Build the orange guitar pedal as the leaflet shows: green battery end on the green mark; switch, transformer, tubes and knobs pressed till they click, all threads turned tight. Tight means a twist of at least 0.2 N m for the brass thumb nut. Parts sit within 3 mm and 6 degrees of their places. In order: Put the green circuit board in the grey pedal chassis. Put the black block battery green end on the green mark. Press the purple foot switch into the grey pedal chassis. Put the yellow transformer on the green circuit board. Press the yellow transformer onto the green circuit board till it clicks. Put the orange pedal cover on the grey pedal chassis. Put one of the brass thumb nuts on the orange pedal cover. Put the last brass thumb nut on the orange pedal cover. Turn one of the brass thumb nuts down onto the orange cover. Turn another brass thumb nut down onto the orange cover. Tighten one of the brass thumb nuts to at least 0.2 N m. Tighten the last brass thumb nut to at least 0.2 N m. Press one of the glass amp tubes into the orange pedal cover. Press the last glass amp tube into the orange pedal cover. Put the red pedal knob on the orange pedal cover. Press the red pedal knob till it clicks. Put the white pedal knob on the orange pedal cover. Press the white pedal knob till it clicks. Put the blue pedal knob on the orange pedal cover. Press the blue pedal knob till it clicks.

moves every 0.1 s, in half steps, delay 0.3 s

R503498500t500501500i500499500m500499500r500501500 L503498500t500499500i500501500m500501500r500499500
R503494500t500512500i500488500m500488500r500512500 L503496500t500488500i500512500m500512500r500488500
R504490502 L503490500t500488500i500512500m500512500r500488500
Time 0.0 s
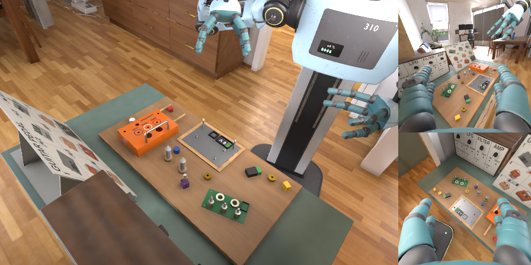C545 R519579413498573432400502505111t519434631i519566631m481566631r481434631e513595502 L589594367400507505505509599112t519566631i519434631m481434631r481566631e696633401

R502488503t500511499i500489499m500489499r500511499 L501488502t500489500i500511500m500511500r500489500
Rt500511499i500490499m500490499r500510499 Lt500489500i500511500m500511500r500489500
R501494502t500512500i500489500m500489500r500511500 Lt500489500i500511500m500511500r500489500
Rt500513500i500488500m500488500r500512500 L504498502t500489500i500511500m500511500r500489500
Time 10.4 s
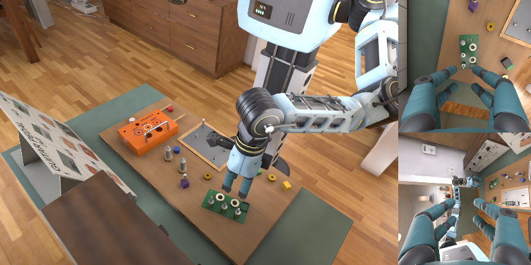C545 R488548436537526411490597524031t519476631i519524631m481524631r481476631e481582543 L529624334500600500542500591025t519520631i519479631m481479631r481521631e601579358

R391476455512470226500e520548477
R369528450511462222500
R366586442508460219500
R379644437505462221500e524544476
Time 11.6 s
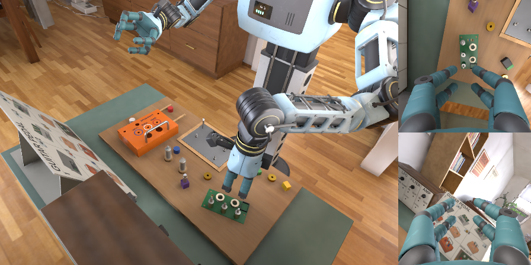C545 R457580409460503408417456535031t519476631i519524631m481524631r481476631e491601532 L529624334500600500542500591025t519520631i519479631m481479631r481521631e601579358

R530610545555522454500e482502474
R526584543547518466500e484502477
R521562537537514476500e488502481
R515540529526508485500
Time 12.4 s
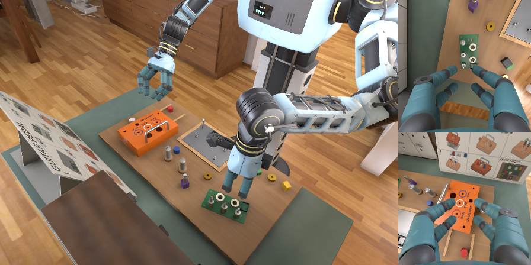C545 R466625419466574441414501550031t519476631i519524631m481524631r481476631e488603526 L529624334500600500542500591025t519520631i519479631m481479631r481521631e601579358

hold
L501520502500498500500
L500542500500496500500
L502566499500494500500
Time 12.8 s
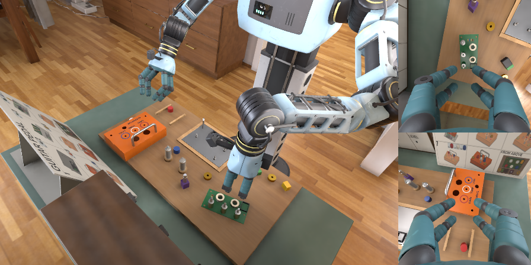C545 R467626420467576445414500551031t519476631i519524631m481524631r481476631e488603525 L529624334500600500542500591025t519520631i519479631m481479631r481521631e601579358

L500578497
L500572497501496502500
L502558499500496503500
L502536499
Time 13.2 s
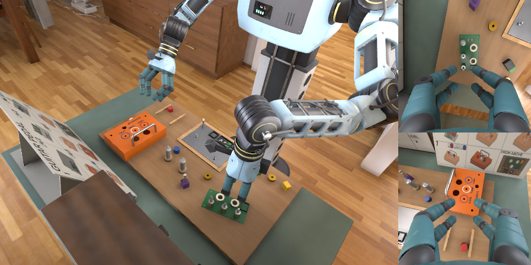C545 R467626420467577445414500551031t519476631i519524631m481524631r481476631e488603525 L529630334500600500541500591025t519520631i519479631m481479631r481521631e601581359

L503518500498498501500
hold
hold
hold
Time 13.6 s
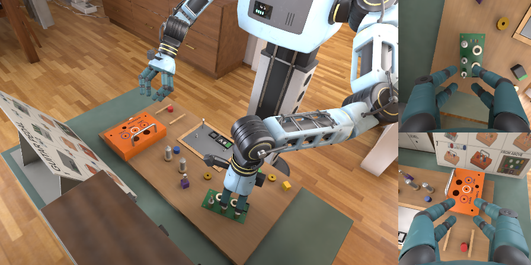C545 R467626420467577445414500551031t519476631i519524631m481524631r481476631e488603525 L529639333500600501539500592025t519520631i519479631m481479631r481521631e601584360

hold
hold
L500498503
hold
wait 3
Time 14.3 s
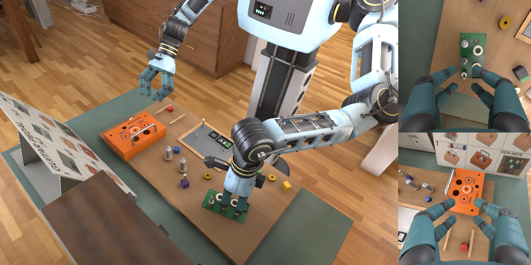C545 R467626420467576445414500551031t519476631i519524631m481524631r481476631e488603525 L529641333500600500538500592025t519520631i519479631m481479631r481521631e601584361

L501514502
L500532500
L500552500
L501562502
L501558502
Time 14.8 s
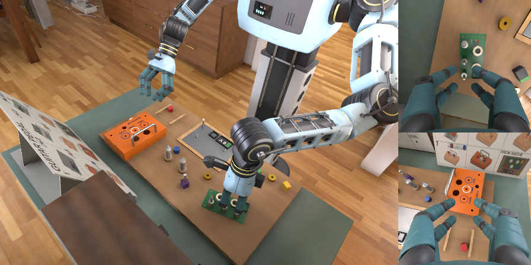C545 R467626420467576445414500551031t519476631i519524631m481524631r481476631e488603525 L529641333500600500538500592025t519520631i519479631m481479631r481521631e600585361

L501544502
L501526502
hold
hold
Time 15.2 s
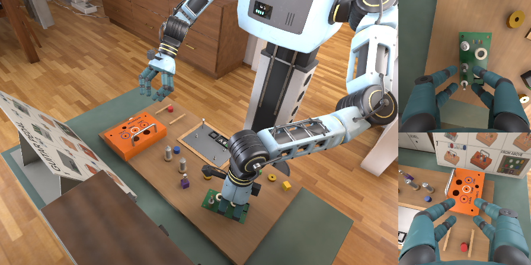C545 R467626420467577445414500551031t519476631i519524631m481524631r481476631e488603525 L528650333500600500538500592025t519520631i519479631m481479631r481521631e599587363

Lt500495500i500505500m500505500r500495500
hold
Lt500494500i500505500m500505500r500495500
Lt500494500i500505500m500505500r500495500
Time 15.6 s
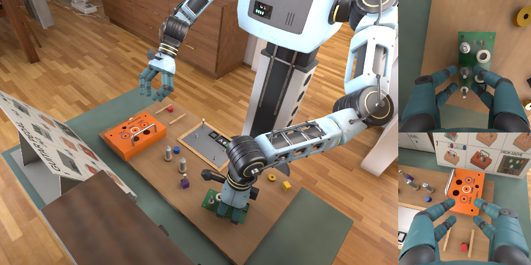C545 R467626420467576445414500551031t519476631i519524631m481524631r481476631e488603525 L528653333500600500538500592025t519520631i519479631m481479631r481521631e598588363

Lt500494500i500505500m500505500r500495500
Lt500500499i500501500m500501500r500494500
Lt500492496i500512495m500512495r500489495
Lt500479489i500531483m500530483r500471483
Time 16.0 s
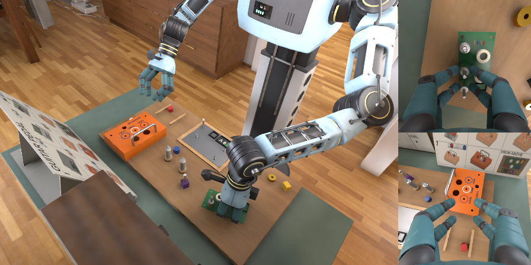C545 R467626420467576445414500551031t519476631i519524631m481524631r481476631e488603525 L528653333500600500538500592014t519514632i519484631m481484631r481515631e598588363

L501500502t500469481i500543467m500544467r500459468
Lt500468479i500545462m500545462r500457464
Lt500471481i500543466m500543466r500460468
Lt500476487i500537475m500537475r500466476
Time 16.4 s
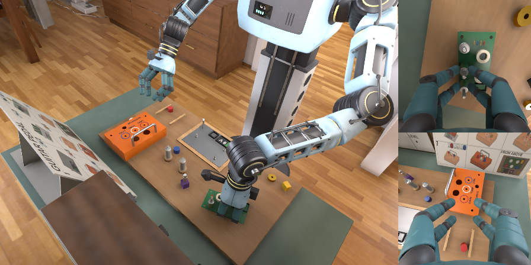C545 R467627420467577445414500551031t519476631i519524631m481524631r481476631e488603525 L528654333500600500538500592010t519512631i519486631m481486631r481512631e598588363

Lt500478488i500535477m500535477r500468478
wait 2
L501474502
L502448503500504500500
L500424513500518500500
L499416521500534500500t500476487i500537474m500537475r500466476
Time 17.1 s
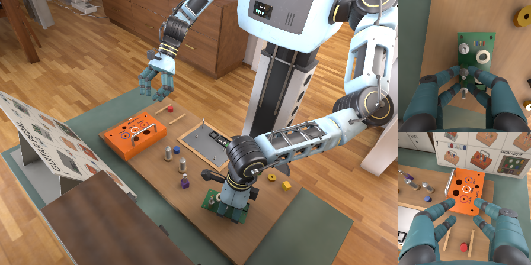C545 R467626420467577445414500551031t519476631i519524631m481524631r481476631e488603525 L528654333500600500538500592009t519511630i519486631m481487631r481511631e598588363

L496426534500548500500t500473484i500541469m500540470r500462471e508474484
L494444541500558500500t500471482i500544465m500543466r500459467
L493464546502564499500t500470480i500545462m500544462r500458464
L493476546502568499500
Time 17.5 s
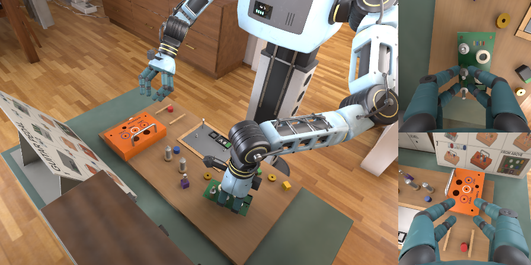C545 R467626420467576445414500551031t519476631i519524631m481524631r481476631e488603525 L528642335499600500548501588009t519511630i519486631m481487631r481511630e600586362

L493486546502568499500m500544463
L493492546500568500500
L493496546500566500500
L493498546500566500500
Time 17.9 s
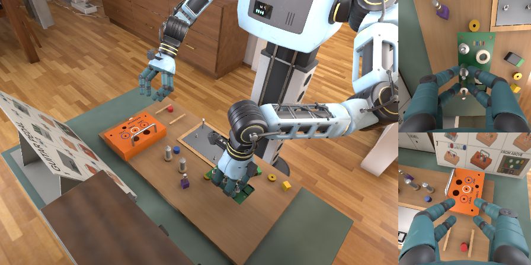C545 R467626420467577445414500551031t519476631i519524631m481524631r481476631e488603525 L526637342500600500576500566008t519511630i519487631m481487631r481511630e601583360

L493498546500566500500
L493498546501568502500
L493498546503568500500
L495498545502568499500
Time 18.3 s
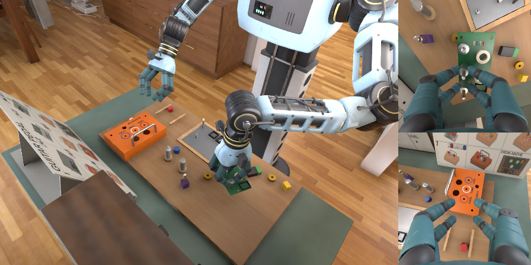C545 R467626420467577445414500551031t519476631i519524631m481524631r481476631e488603525 L525636349500600499594501534008t519511630i519487631m481487631r481511630e601583360

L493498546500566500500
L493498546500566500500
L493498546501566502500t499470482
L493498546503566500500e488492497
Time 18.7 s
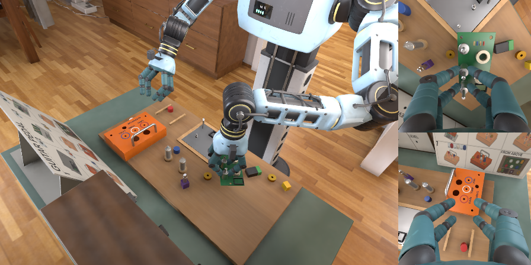C545 R467626420467577445414500551031t519476631i519524631m481524631r481476631e488603525 L524636355499600500600501501008t519511630i519487631m481487631r481511630e601583360

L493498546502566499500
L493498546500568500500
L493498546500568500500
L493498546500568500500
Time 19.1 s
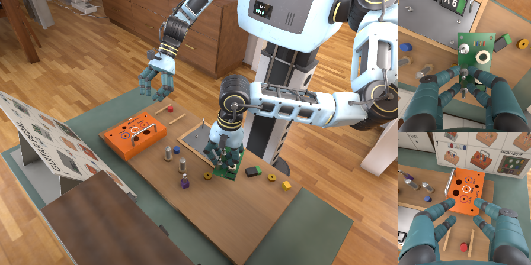C545 R467627420467577445414500551031t519476631i519524631m481524631r481476631e488603525 L522636364499600500592501460009t518511630i519487631m481487631r481511630e599583360

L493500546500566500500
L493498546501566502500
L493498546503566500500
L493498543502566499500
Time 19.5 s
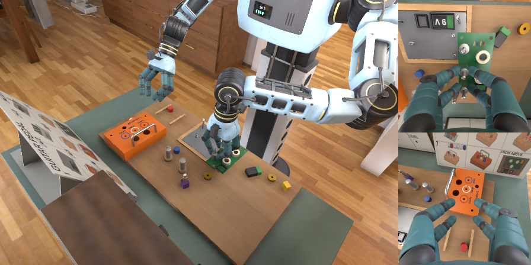C545 R466626420467576445414500551031t519476631i519524631m481524631r481476631e488603525 L521636370500600500574501433009t518511630i519487631m481487631r481511630e597582360

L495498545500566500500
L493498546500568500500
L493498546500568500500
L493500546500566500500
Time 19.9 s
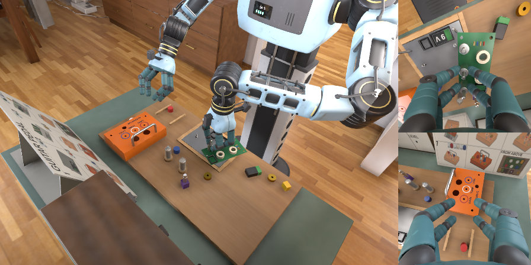C545 R467626420467576445414500551031t519476631i519524631m481524631r481476631e488603525 L519636378500600501540501408009t518511630i519487631m481487631r481511630e594582361

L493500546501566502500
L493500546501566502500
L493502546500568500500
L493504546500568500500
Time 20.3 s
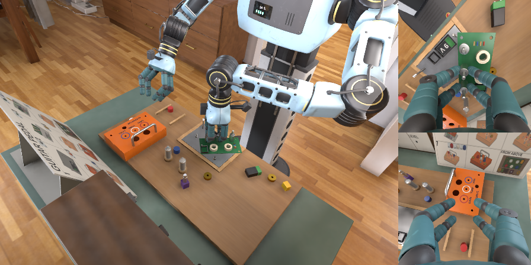C545 R466626421467576445414500551031t519476631i519524631m481524631r481476631e488603525 L518636384500600501508501400009t518511630i519487631m481487631r481511630e591581361

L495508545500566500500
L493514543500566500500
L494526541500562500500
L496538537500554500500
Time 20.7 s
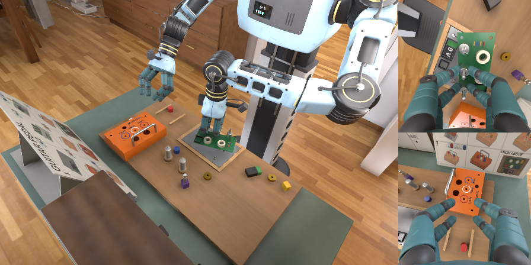C545 R466626421467577445414500551031t519476631i519524631m481524631r481476631e488603525 L516637393501600501467501406009t518511630i519487631m481487631r481511630e587581363

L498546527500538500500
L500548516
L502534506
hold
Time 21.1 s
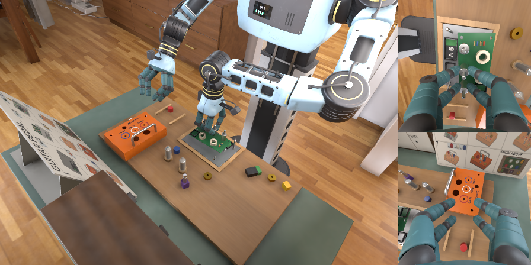C545 R466626421467577445414500551031t519476631i519524631m481524631r481476631e488603525 L515641399501600501438501422009t518511630i519487631m481487631r481511630e583581365

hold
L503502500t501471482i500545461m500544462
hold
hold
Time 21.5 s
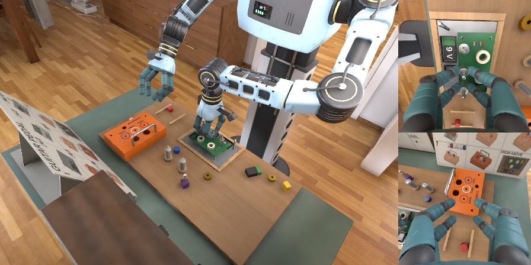C545 R466626421467576445414500551031t519476631i519524631m481524631r481476631e488603525 L514646400501600501433501426009t518511630i519487631m481487631r481511630e582583367

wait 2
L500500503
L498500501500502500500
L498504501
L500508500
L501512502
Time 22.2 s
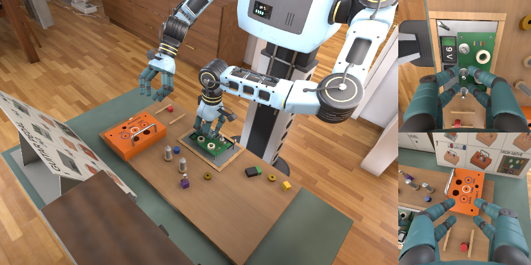C545 R466626421467576445414500551031t519476631i519524631m481524631r481476631e488603525 L514647400501600501433501426008t519511630i519487631m481487631r481511630e583584367

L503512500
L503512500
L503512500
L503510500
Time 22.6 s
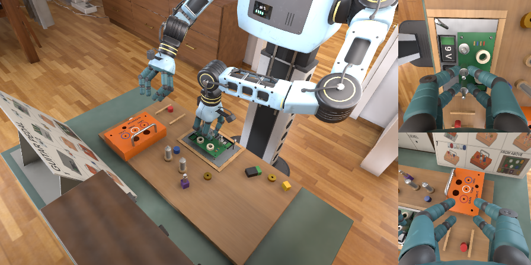C545 R466627421467576445414500551031t519476631i519524631m481524631r481476631e488603525 L514648400501600501432501426008t519511630i519487631m481487631r481511630e582584367

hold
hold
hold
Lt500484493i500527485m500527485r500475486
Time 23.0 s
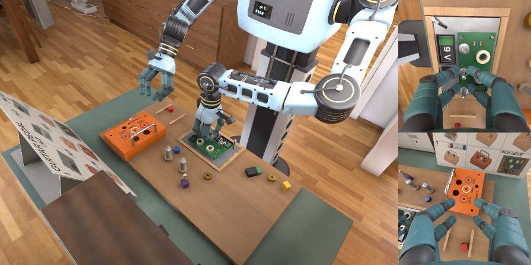C545 R466627421467576445414500551031t519476631i519524631m481524631r481476631e488603525 L514650400501600501432501426008t519511630i519487631m481487631r481511630e582585368

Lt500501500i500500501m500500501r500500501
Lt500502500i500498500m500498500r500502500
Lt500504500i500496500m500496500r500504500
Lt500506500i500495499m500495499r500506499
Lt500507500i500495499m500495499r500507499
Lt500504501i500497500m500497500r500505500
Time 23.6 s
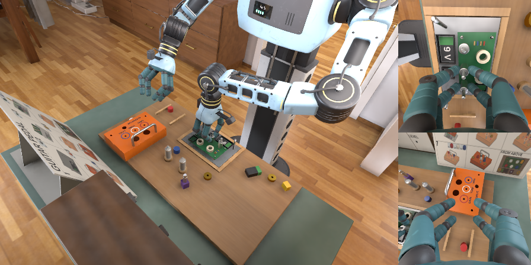C545 R467626421467576445414500551031t519476631i519524631m481524631r481476631e488603525 L514650400501600501432501426013t519513630i519484632m481485632r481513631e582585368

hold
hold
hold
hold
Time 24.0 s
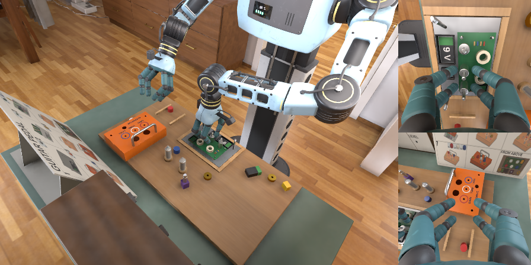C545 R466626421467576445414500551031t519476631i519524631m481524631r481476631e488603525 L514651400501600501432501426025t519520631i519480631m481480631r481520630e582585368

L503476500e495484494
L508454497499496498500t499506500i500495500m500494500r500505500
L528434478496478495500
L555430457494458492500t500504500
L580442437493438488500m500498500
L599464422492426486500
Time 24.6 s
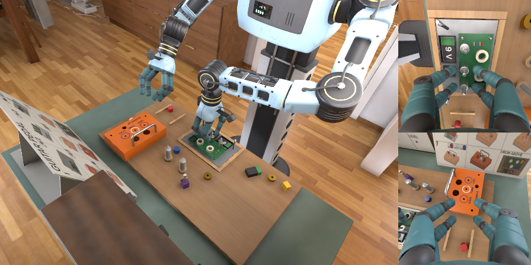C545 R466626421467576445414500551031t519476631i519524631m481524631r481476631e488603525 L515647400502600500433501425030t519523631i519477631m481477631r481523631e582583367

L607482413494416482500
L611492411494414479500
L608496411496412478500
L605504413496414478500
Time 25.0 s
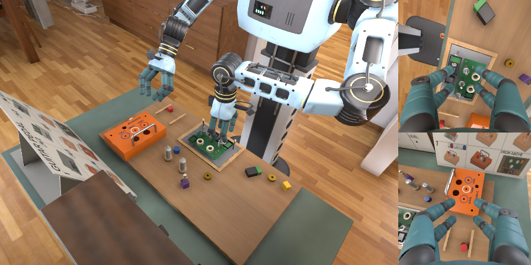C545 R466626421467576445414500551031t519476631i519524631m481524631r481476631e488603525 L527638390507600498461501408035t519526631i519474631m481474631r481525631e591580361

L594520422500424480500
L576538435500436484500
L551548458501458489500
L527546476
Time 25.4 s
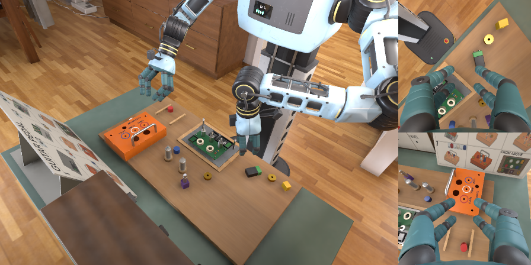C545 R467626420467576445414500551031t519476631i519524631m481524631r481476631e488603525 L544638376518598502508501400035t519526631i519474631m481474631r481525631e606578357

L511532491
hold
hold
hold
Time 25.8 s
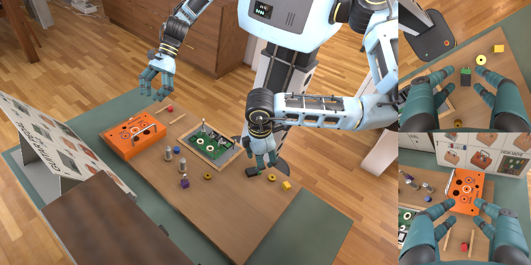C545 R467626420467576445414500551031t519476631i519524631m481524631r481476631e488603525 L552644370522597508530501405035t519526631i519474631m481474631r481525631e614579357

hold
L501516502
L501532502
L501540502
L501538502498502501500
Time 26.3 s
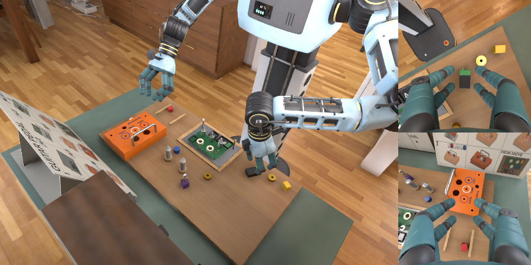C545 R467626420467576445414500551031t519476631i519524631m481524631r481476631e488603525 L552646369523597508531501405035t519526631i519474631m481474631r481525631e615580357

L501526502
hold
L501504502
Lt500494500i500505500m500505500r500496500
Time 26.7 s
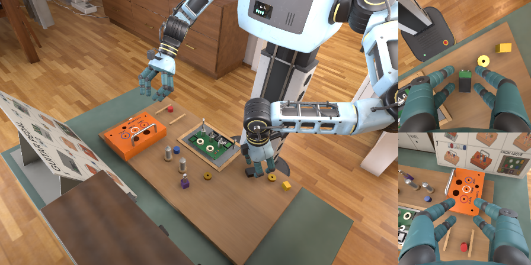C545 R467626420467577445414500551031t519476631i519524631m481524631r481476631e488603525 L552652369523597508531501405035t519526631i519474631m481474631r481525631e614582358

hold
Lt500494500i500505500m500505500r500496500
Lt500496500i500505500m500505500r500496500
Lm500504500r500496500
